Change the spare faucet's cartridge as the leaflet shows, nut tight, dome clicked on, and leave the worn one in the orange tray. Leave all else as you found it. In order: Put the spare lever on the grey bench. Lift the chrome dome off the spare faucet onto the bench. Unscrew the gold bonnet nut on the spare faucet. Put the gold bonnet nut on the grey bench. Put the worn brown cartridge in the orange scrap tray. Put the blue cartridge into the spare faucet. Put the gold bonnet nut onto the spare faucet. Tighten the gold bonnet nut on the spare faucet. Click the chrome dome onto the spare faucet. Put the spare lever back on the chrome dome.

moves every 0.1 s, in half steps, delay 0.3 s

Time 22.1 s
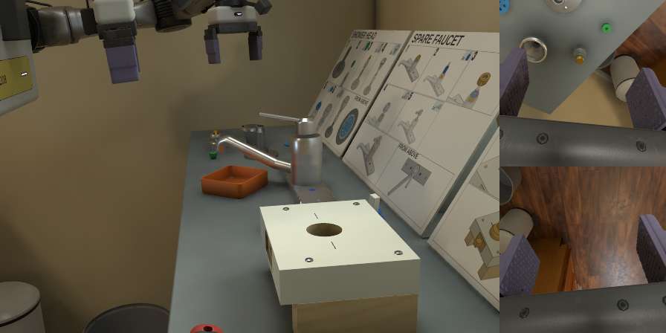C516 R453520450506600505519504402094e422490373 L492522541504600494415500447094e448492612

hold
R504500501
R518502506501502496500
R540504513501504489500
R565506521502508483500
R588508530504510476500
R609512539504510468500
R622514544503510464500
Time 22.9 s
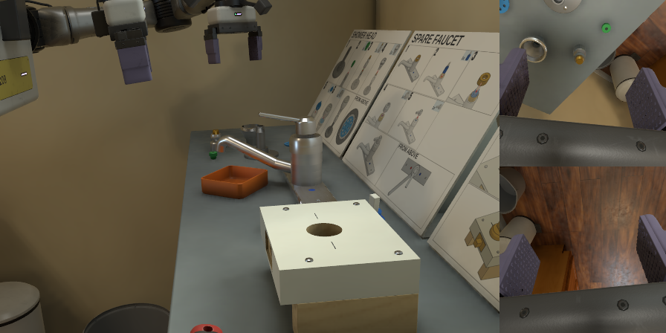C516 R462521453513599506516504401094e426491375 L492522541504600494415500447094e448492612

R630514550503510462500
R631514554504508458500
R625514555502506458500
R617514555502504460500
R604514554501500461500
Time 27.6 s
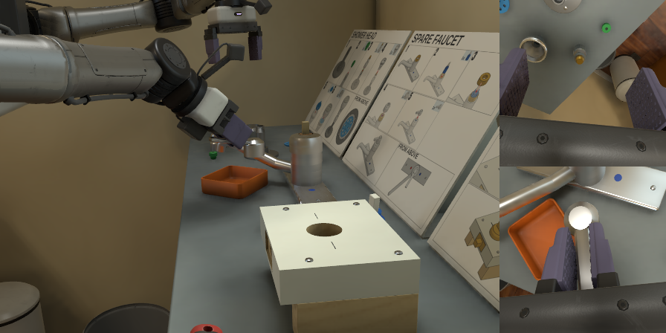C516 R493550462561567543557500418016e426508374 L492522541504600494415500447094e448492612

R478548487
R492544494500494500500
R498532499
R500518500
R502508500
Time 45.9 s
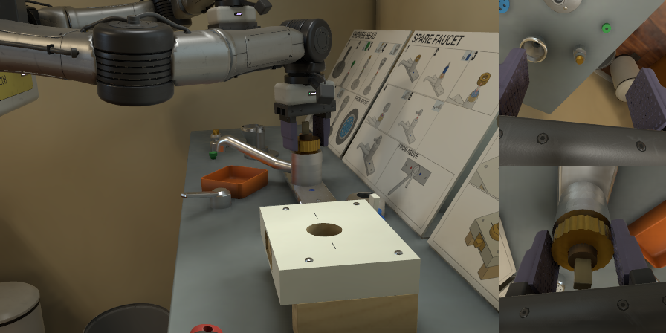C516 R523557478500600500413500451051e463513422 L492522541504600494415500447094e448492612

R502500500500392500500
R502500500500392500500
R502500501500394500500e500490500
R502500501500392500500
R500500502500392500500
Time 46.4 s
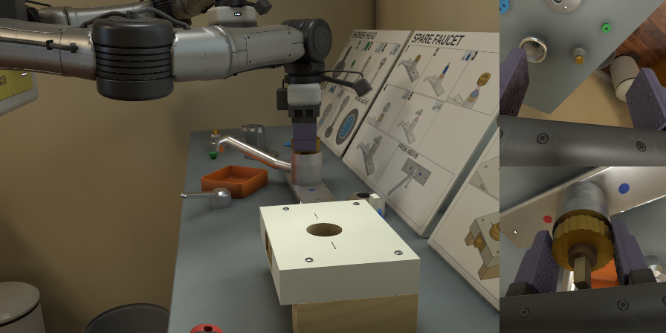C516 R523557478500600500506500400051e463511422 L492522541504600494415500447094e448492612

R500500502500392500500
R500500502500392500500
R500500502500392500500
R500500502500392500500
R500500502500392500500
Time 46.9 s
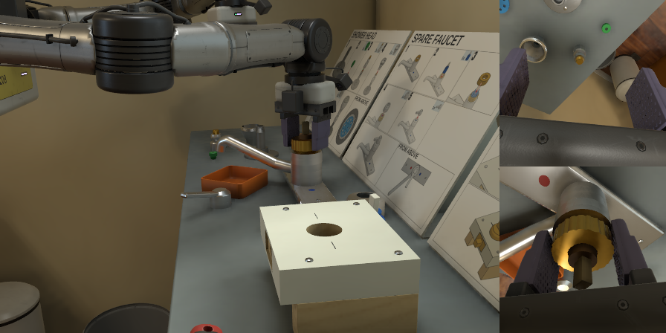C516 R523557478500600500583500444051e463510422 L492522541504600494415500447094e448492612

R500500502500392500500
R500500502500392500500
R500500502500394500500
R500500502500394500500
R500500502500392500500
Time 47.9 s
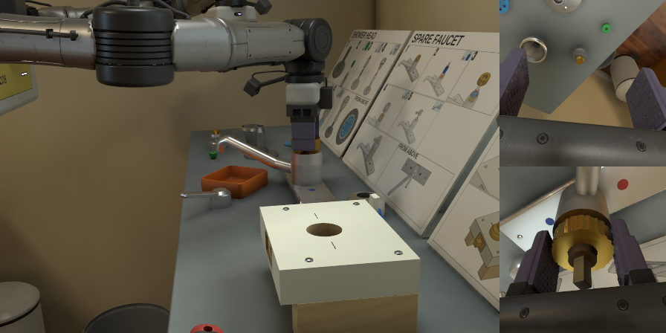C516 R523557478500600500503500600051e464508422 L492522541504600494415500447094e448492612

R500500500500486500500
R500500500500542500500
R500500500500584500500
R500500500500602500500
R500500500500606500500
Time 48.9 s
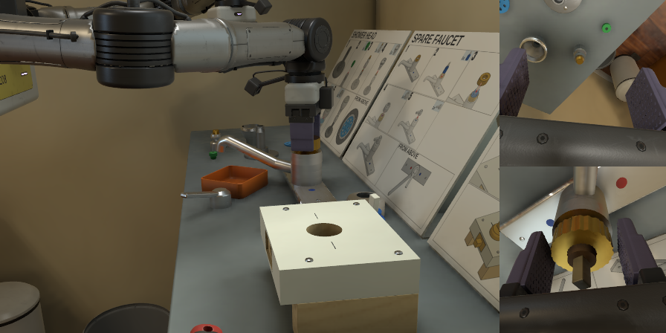C516 R523557478500600500537500593061e464508422 L492522541504600494415500447094e448492612

R500500500500606500500
R500500500500606500500
R500500500500606500500
R500500500500608500500
R498500500500608498500
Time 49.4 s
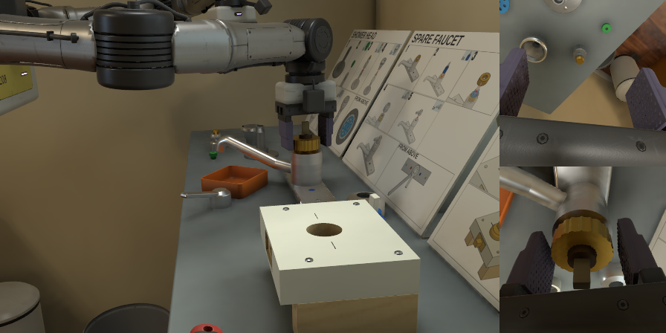C516 R523557478500600500600500508061e464509422 L492522541504600494415500447094e448492612

R498500500500606498500
R500500500500606500500
R502500500500608500500
R500500500500606500500
R500500500500606500500e497498497
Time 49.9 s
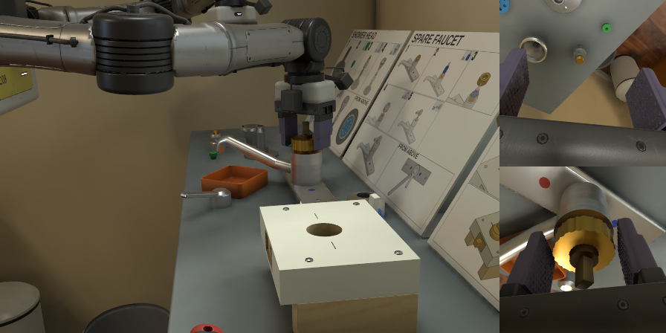C516 R523557478500600500560500420061e463510422 L492522541504600494415500447094e448492612

R500500500500608500500
R500500500500608500500
R500500500500606500500
R500500500500606500500
R500500500500606500500
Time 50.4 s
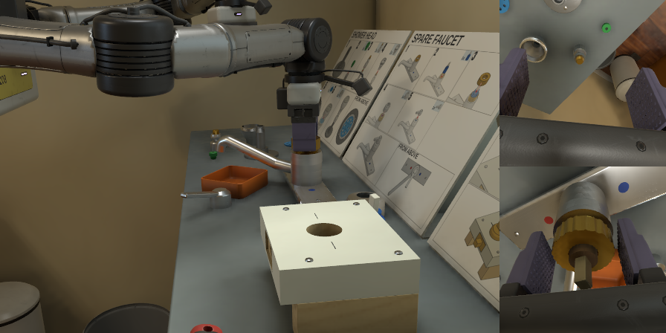C516 R523557478500600500463500407061e463511422 L492522541504600494415500447094e448492612

R500500500500606500500
R500500500500606500460
R500500500500606500460
R500500500500600500460
R500500500500562500460
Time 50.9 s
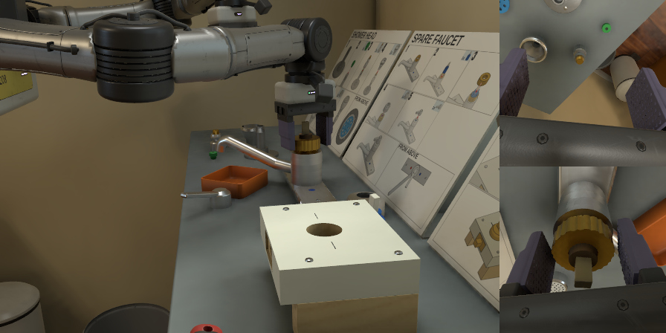C516 R523557478500600500404500472061e463512422 L492522541504600494415500447094e448492612

R500500500500522500460
R500500500500504500490
R500500500500500500490
R500500500500498500490
hold
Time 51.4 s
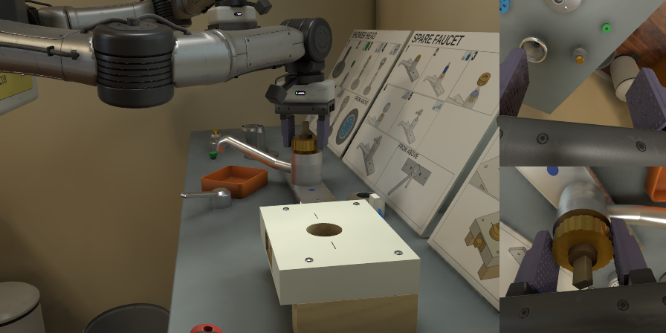C516 R523557478500600500408500538050e463513422 L492522541504600494415500447094e448492612

R500500500500500500500
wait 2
R500500500500456500500
R500500500500410500500
R500500500500394500500
R500500500500394500500
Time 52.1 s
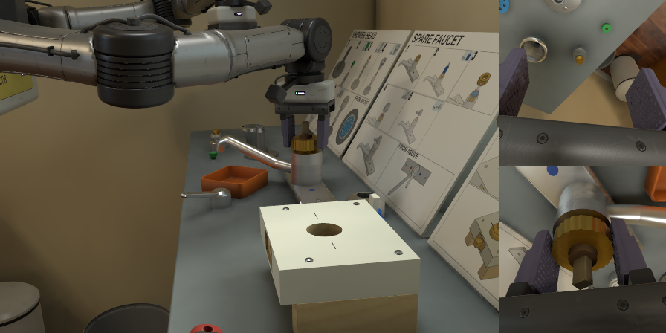C516 R523557478500600500406500534050e463513422 L492522541504600494415500447094e448492612

R500500500500394500500
R500500500500394500500
R500500500500392500500
R500500500500392500500
R500500500500394500500
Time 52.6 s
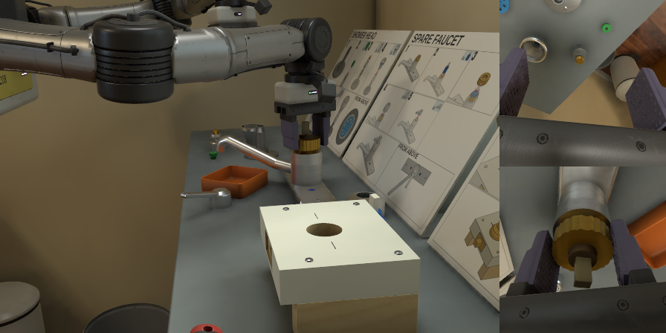C516 R523557478500600500414500448050e463512422 L492522541504600494415500447094e448492612

R500500500500394500500
R500500500500394500500
R500500502500392500500
R500500502500392500500
R500500502500394500500
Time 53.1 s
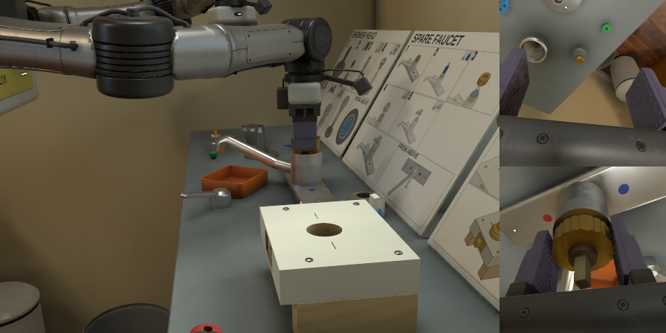C516 R523556478500600500508500400050e463511422 L492522541504600494415500447094e448492612

R500500502500394500500
R500500502500392500500
R500500502500392500500
R500500502500394500500
R500500502500394500500
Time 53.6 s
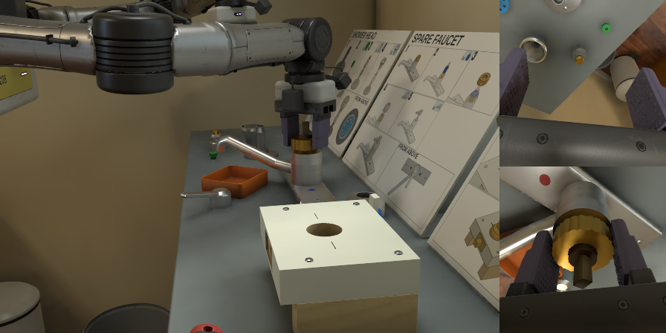C516 R523556478500600500589500454050e463509422 L492522541504600494415500447094e448492612

R500500502500394500500
R500500502500392500500
R500500502500392500500
R500500502500392500500
R500500502500392500500
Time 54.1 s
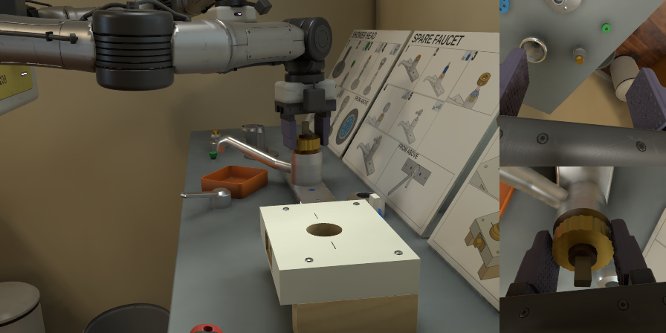C516 R523556478500600500591500542050e463509422 L492522541504600494415500447094e448492612

R500500500500392500500
R500500500500394500511
R500500500500394500500
R500500500500402500500
R500500500500438500500
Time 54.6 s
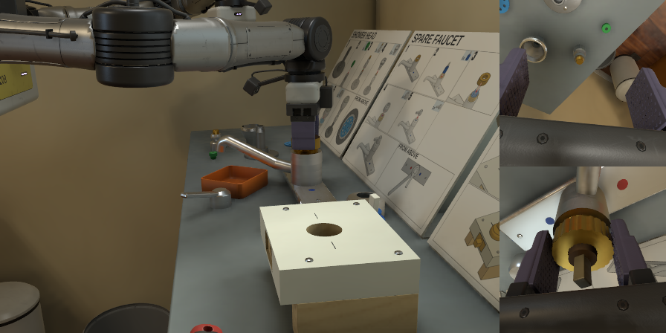C516 R523556478500600500502500600050e464508422 L492522541504600494415500447094e448492612

R500500500500486500500
R500500500500542500500
R500500500500588500500
R500500500500606500500
R500500500500610500500e500498500
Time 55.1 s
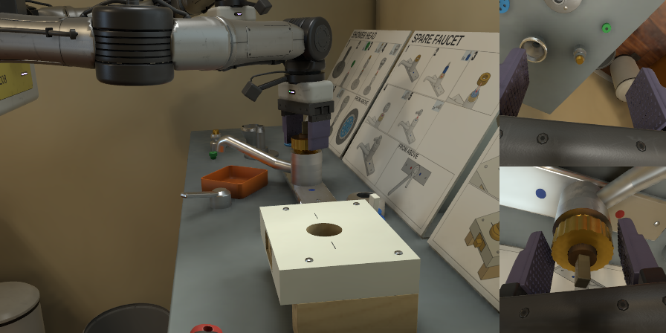C516 R523556478500600500453500588061e464508422 L492522541504600494415500447094e448492612

R500500500500610500500
R500500500500608500500
R500502500500608500500
R500500500500610500500
R500500500500610500500
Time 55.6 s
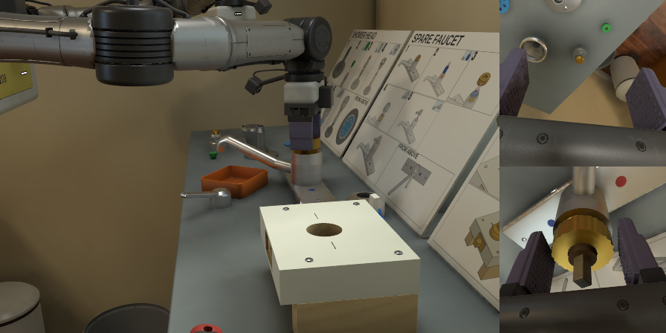C516 R523556478500600500540500592061e464508422 L492522541504600494415500447094e448492612

R500500500500610500500
R500500500500610500500
R500500500500608500500
R500500500500608500500
R500500500500608500500e500496498
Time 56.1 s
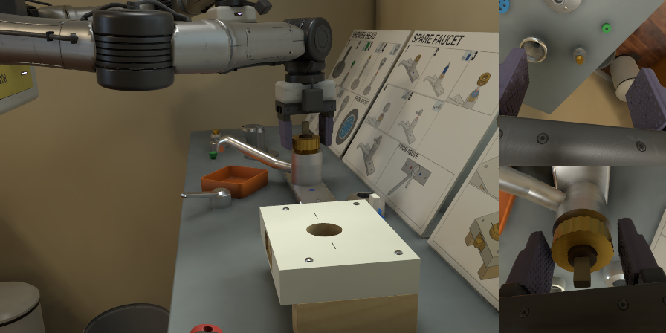C516 R523556478500600500599500513061e463509422 L492522541504600494415500447094e448492612

R500500500500610500500
R500500500500610500500
R500500500500610500500
R500500500500608500460
R500500500500608498460
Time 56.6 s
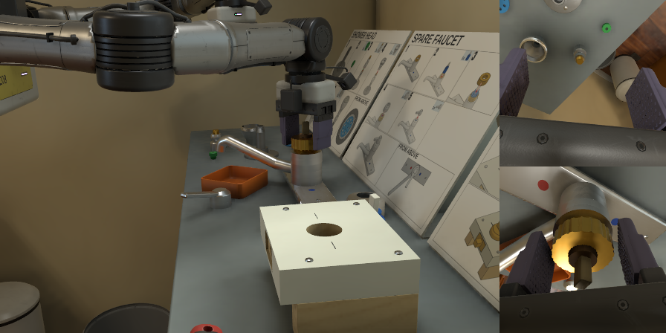C516 R523556478500600500553500415061e463509422 L492522541504600494415500447094e448492612

R500500500500602500460
R500500500500564500500
R500500500500522500460
R500500500500502500490
R500500500500500500490
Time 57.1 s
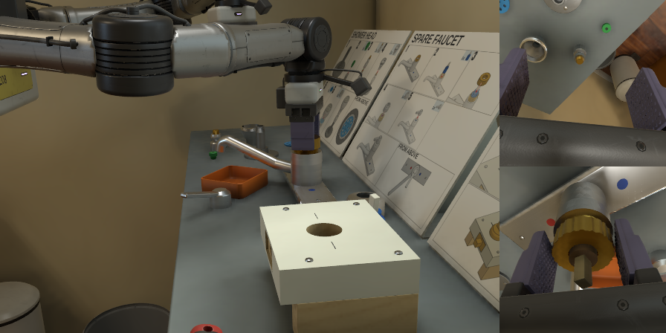C516 R523556478500600500461500408051e463511422 L492522541504600494415500447094e448492612

R500500500500500500490
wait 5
R500500500500454500500
R500500500500408500500
R500500500500392500500
R500500500500390500500
R500500500500390500500
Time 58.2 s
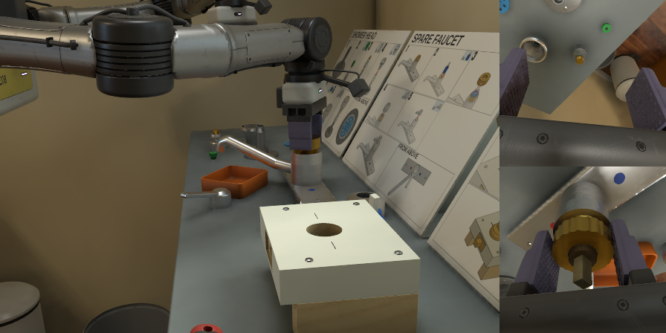C516 R523556478500600500470500405050e463510422 L492522541504600494415500447094e448492612

R500500500500392500500
R500500500500390500500
R500500500500390500500
R500500500500390500500
R500500500500390500500
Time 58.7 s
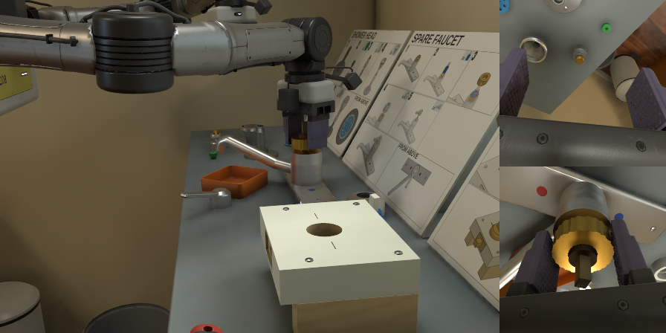C516 R523556478500600500573500432050e463509422 L492522541504600494415500447094e448492612

R500500500500390500500
R500500500500392500500
R500500500500392500500
R500500500500390500500
R500500500500390500500
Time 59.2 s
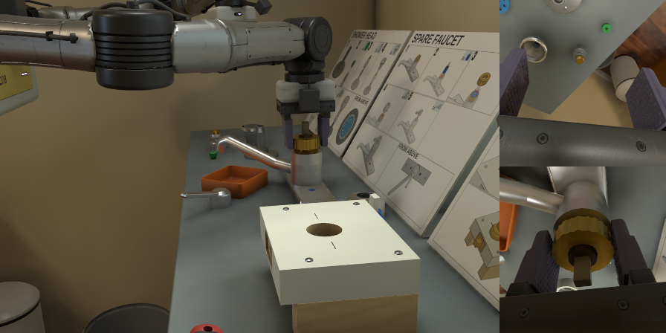C516 R523556478500600500596500529050e463508422 L492522541504600494415500447094e448492612

R500500500500390500500
R500500500500390500500
R500500500500390500511
R500500500500390500500
R500500500500398500500
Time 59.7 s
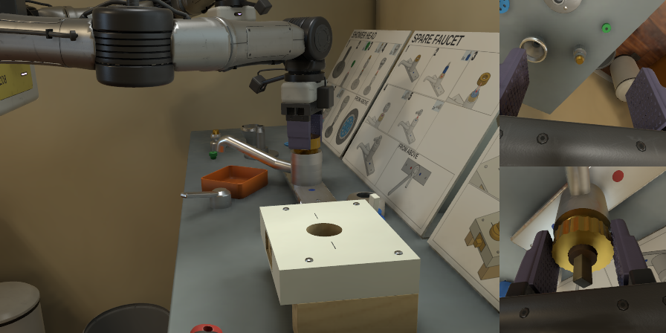C516 R523556478500600500524500597050e464508422 L492522541504600494415500447094e448492612

R500500500500436500500
R500500500500484500500
R500500500500542500500
R500500500500588500500
R500500500500608500500
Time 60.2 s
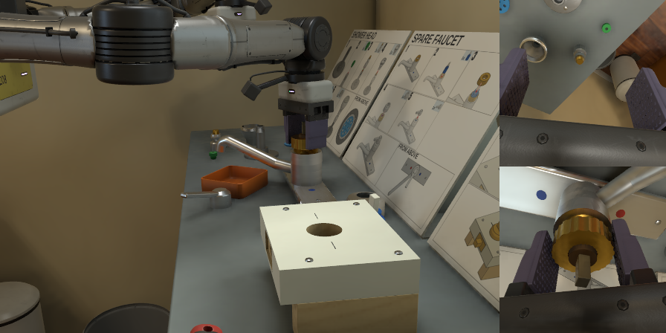C516 R523556478500600500448500585056e464507422 L492522541504600494415500447094e448492612

R500500500500610500500
R500500500500608500500e500498500
R500500500500610500500
R500500500500610500500
R500502500500608500500
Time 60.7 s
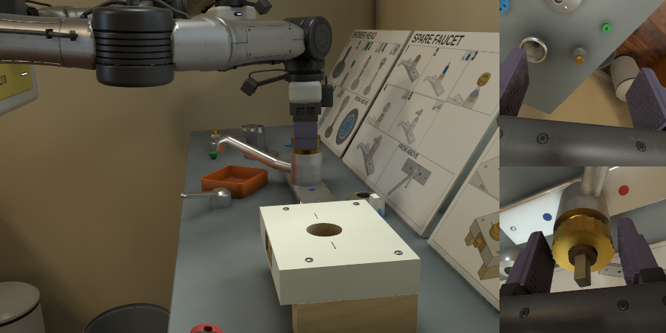C516 R523556478500600500519500598061e464508422 L492522541504600494415500447094e448492612

R500500500500608500500
R500498500500610500500
R500498500500610500500
R500500500500610500500
R500502500500610500500
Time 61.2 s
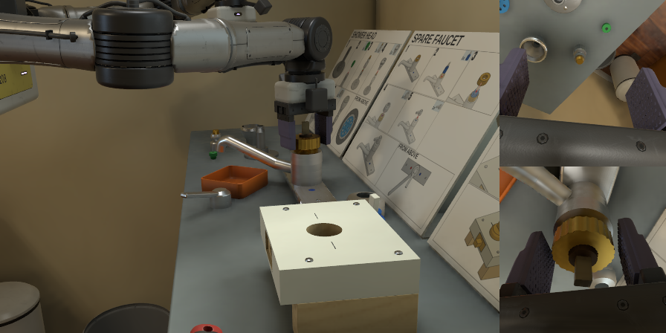C516 R523556478500600500594500534061e463508422 L492522541504600494415500447094e448492612

R500500500500608500500
R500500500500608500500
R500500500500610500500
R500500500500610500500e500496498
R500500500500610500500
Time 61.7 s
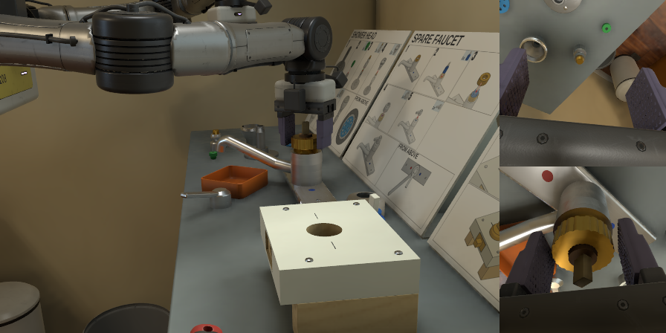C516 R523556478500600500570500429061e463510422 L492522541504600494415500447094e448492612

R500500500500608500500
R500500500500608500500
R500500500500608500500
R500500500500610500500
R500500500500610500500
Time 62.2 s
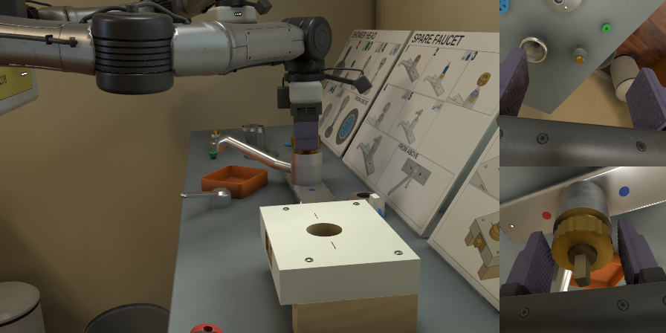C516 R523556478500600500475500403061e463510422 L492522541504600494415500447094e448492612

R500500500500610500460
R500500500500608500460
R500500500500600500460
R500500500500564500500
R500500500500522500460
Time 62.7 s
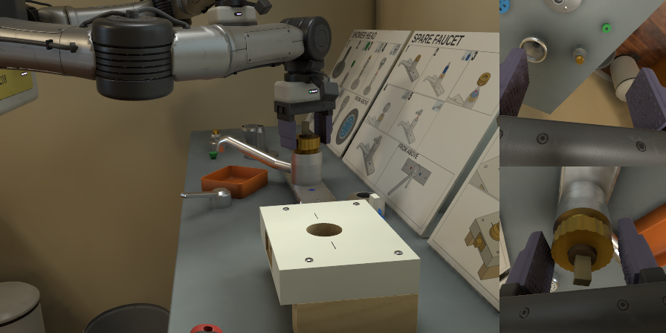C516 R523556478500600500404500473061e463512422 L492522541504600494415500447094e448492612

R500500500500502502460
R500500500500500500490
R500500500500500500490
R500500500500500502490
hold
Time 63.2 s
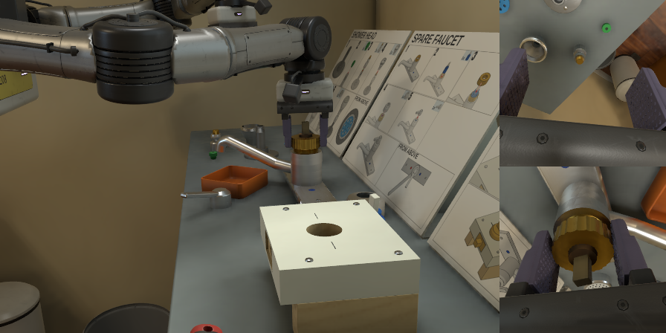C516 R523556478500600500401500511050e463512422 L492522541504600494415500447094e448492612

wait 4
R500500500500454500500
R500500500500408500500
R500500500500392500500
R500500500500390500500
R500500500500390500500
R500500500500392500500
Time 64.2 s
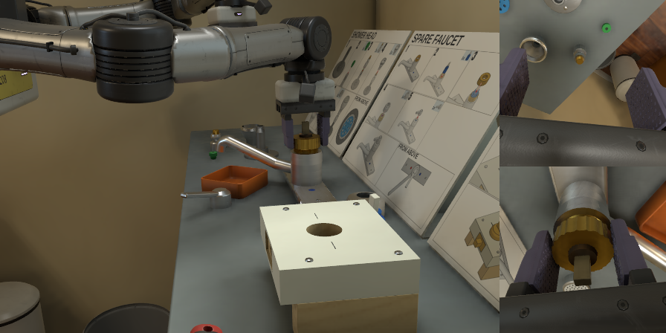C516 R523556478500600500403500477050e463512422 L492522541504600494415500447094e448492612

R500500500498390500500
R500500500498390500500
R500500500500392500500
R500500500500390500500
R500500500498390500500
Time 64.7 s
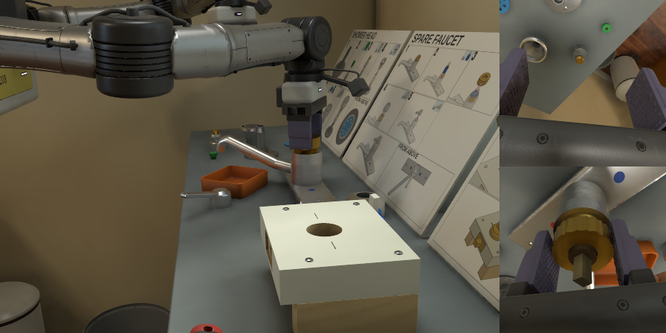C516 R523556478500600500480500402050e463510422 L492522541504600494415500447094e448492612

R500500500500390500500
R500500500500392498500
R500500500500392498500
R500500500500390498500
R500500500500390498500
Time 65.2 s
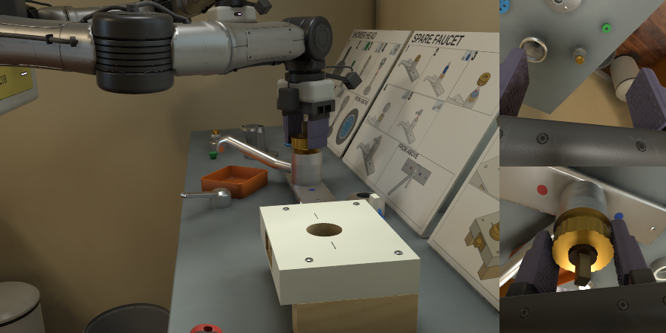C516 R523556478500600501567501426050e463509422 L492522541504600494415500447094e448492612

R500500500500390498500
R500500500500390498500
R500500500500390498500
R500500500500390500500
R500500500500390500500
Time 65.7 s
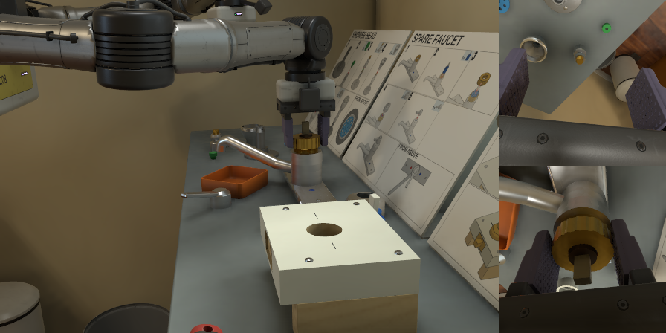C516 R523556478499600500598501519050e463508422 L492522541504600494415500447094e448492612

R500498500500392500500
R500496500500390500500
R500496500500390500500
R500496500500390500500
R500496500500400500500
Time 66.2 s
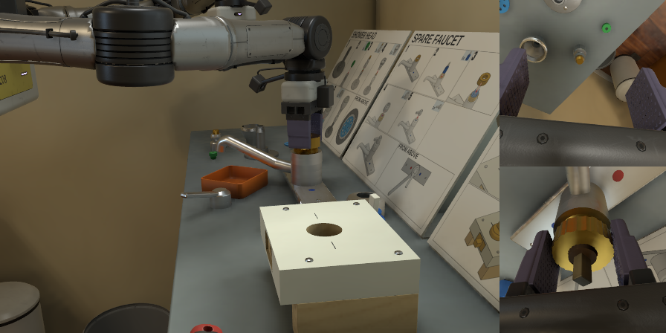C516 R523556478500600500524500597050e464507422 L492522541504600494415500447094e448492612

R500498500500438500500
R500500500500478500500
hold
hold
R500482500
